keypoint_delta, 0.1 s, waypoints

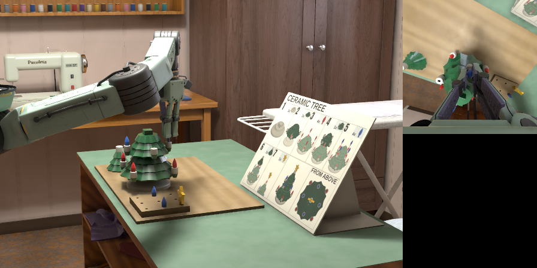R -95 370 1719, 0 100 0, 68 0 -73, 10. Base. Camera 535, 0 22 98, 100 0 0

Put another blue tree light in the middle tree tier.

R500508501507500491493500505 B500500500
